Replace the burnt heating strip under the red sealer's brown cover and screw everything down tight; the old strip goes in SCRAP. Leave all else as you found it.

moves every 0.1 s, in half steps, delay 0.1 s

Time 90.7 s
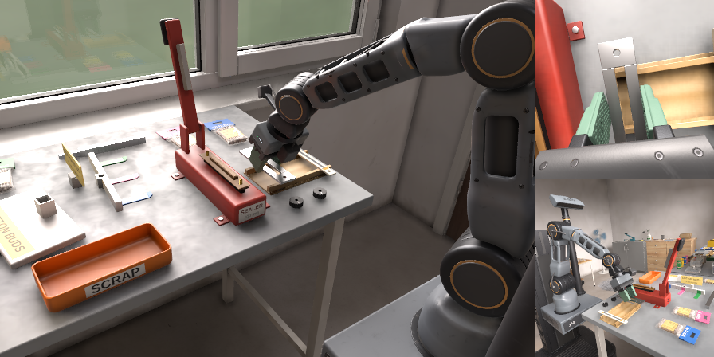C532 R505615451471587540581500559037e575531383

hold
hold
R500510500
R502520502500502500500
R502522502
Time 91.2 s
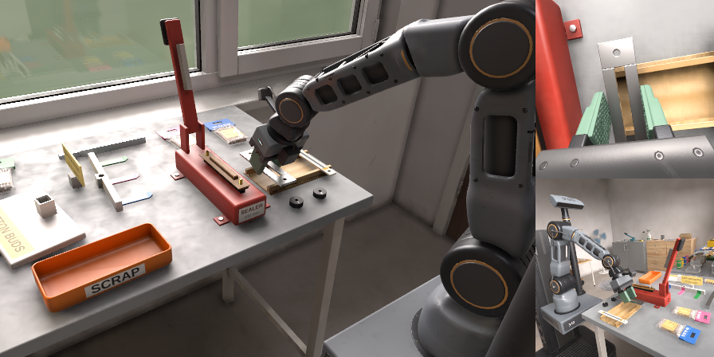C532 R505616451471587540581500559037e574531384

R502516500
hold
hold
hold
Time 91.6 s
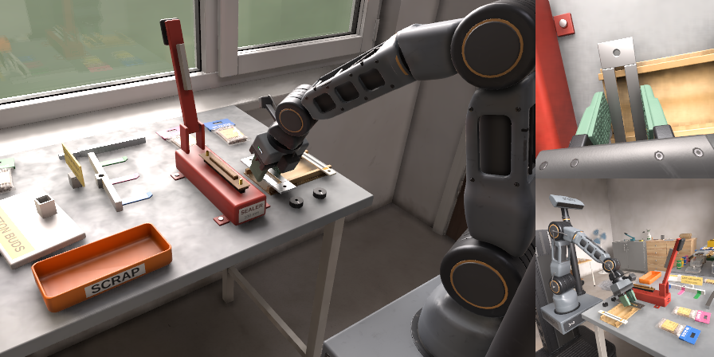C532 R506619452472587540581500558037e573531385

R500502500500500500515
hold
hold
hold
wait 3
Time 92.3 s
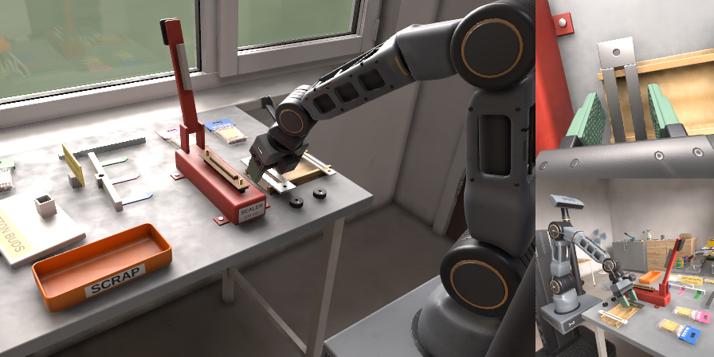C532 R506620452472587540581500558052e573532385

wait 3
R496466496
R488432493
R469418477
R448426464498500500491
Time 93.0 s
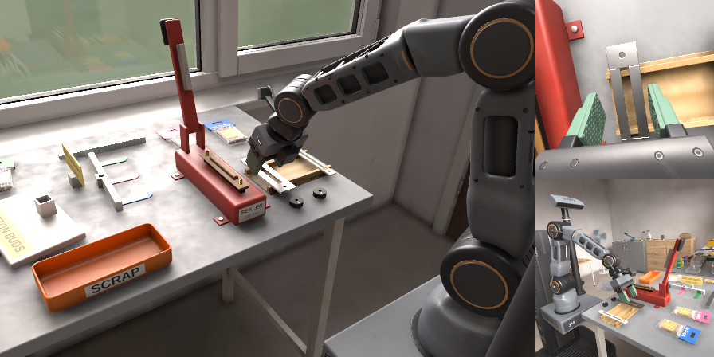C532 R505612451471587540581500558052e575531382

R430448449
R423480443500500500488
R434506453
R457520468
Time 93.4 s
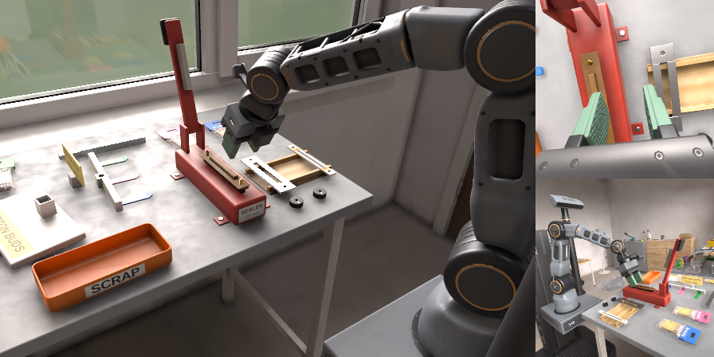C532 R491601441472587540581500558040e573531381

R477534483
R492538494500498500500
R500524500
hold
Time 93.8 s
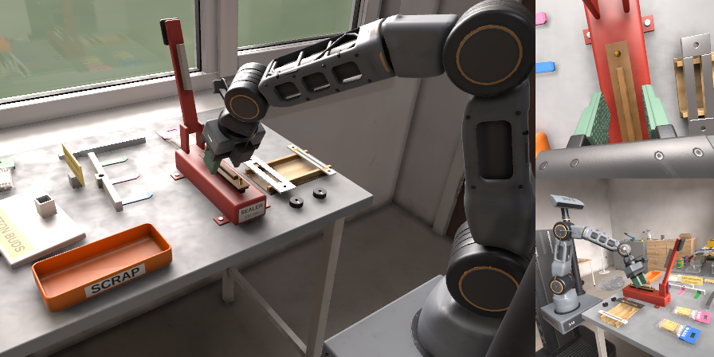C532 R484607436472587540581500558040e568532382

hold
R502500502
hold
R500500500
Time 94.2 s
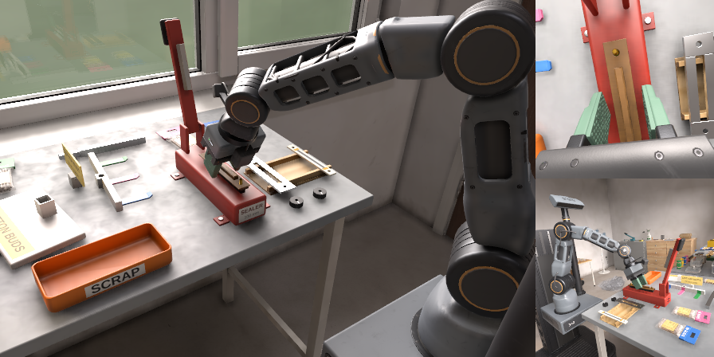C532 R485608436471587540581500559040e568532382

R498500500500500500460
hold
hold
hold
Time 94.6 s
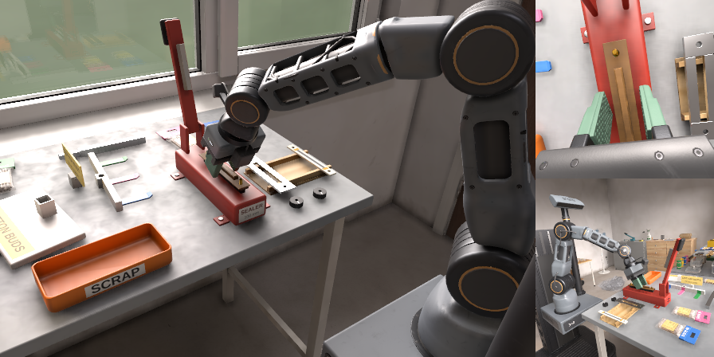C532 R484609436471587539581500559031e567532382

hold
hold
R500498500
R500486500
R500474500
